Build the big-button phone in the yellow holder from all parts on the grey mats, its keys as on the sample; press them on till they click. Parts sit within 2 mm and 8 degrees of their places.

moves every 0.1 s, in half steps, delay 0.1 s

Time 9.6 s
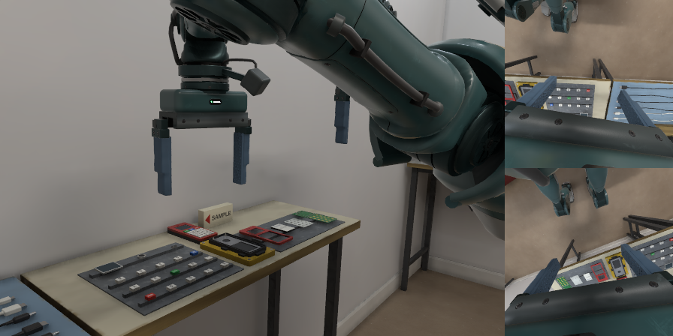C510 R552524432500600500423501436110e593494488 L485535381500600501423500436110e499484307

hold
B504502504
B516508514
B530516528
B541522538
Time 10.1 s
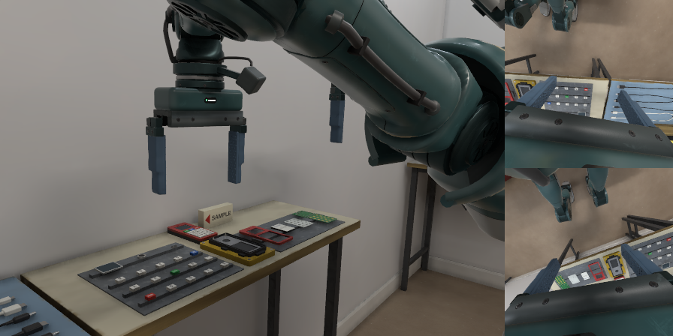C510 R544523432500600501426500433110e582494491 L479534378499600501426500433110e496484305

B546525543
B545525542
B538521535
B526513524
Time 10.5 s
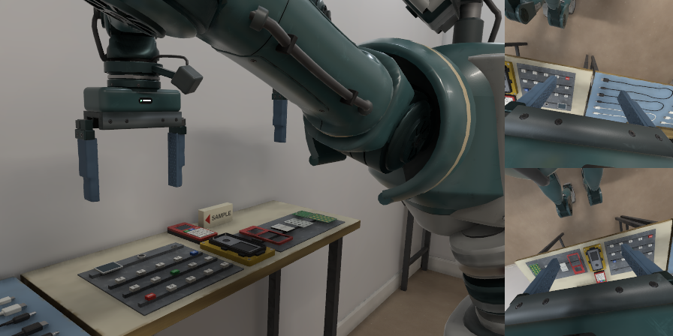C510 R518524432501600501434501425110e550494494 L460535371500600501434501425110e486484300

B511505511
hold
hold
hold
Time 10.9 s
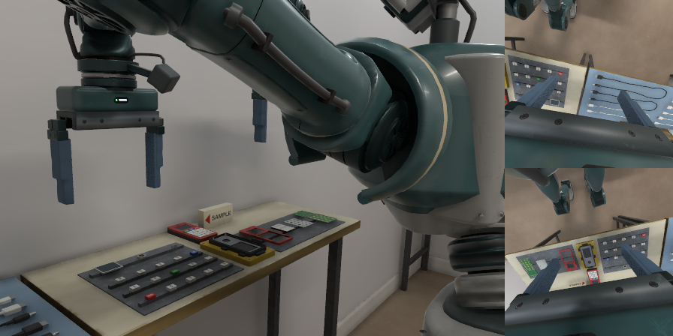C510 R515524431500600501436501423110e545494495 L458534369499600501436500423110e485484299

hold
hold
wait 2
L496504500502498499500
L492508502505494497500e495518496
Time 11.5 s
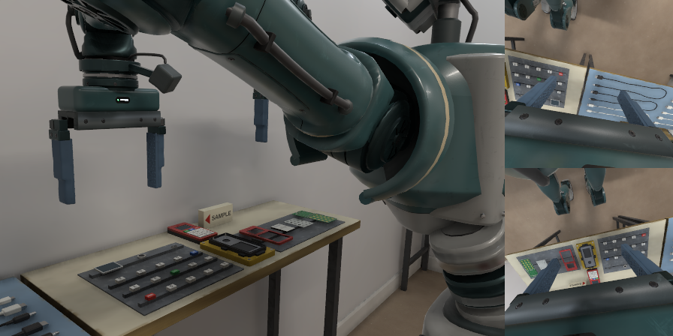C510 R515524431500600501436501423110e545494495 L458535369500600501436500423110e485485299

L489514504509492495500e492534493
L483522507512490493500e490546490
L479530512516486491500e484558495
L477536520516484488500e478566501
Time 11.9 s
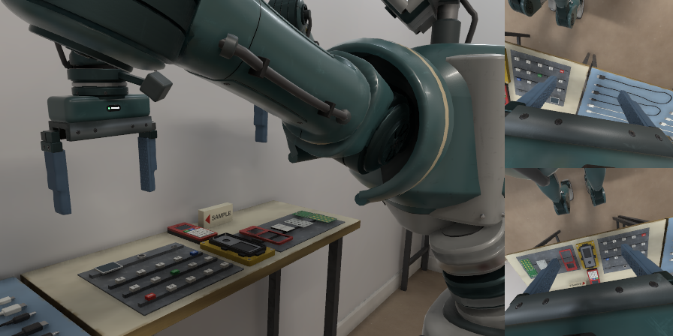C510 R515524431500600501436501423110e545494495 L455538370504600509441509420110e482494298

L477544529515486487500e471572510
L478552542514488485500e465578520
L481556556514492485500e457582534
L487558570512494484500e453582547
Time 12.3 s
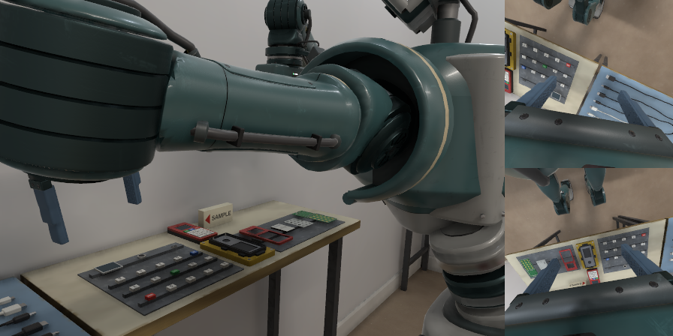C510 R515524431500600501436501423110e545494495 L450548378513597521451525416110e475511302

L490554584508498486500e449566564
L495550597504502491500e447556576
L504548604499506494500e446542588
L510542607495510498500e448528599
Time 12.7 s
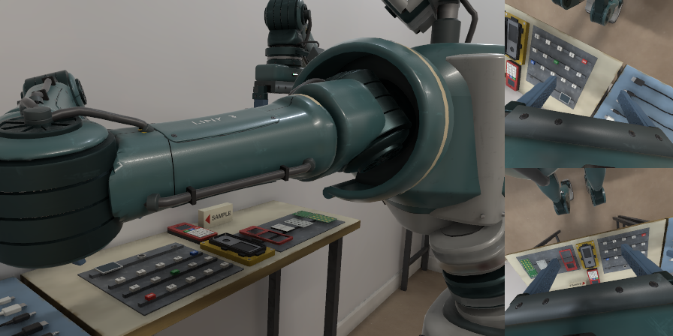C510 R514524431500600501436501423110e545494495 L448559396522594525454533417110e464523318

L511532604492512502500e454516602
L512524599491512508500e461504602
L513518592488512511500e468490601
L511512581487512517500e474476595
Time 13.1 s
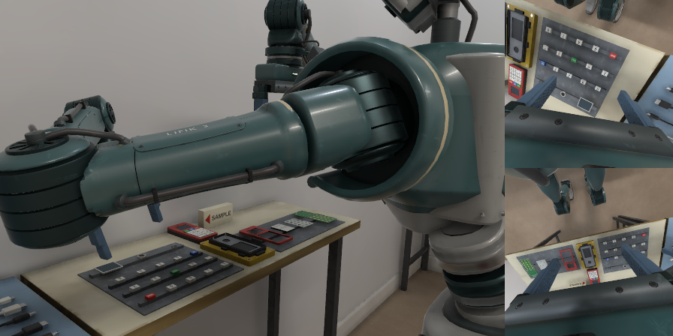C510 R515524431500600501436501423110e545494495 L450566418521596517446526420110e455524340

L507506569486510520500e481470589
L503502558489510520500e489468573
L500498548490508519500e493466561
L497498536491506517500e497472548
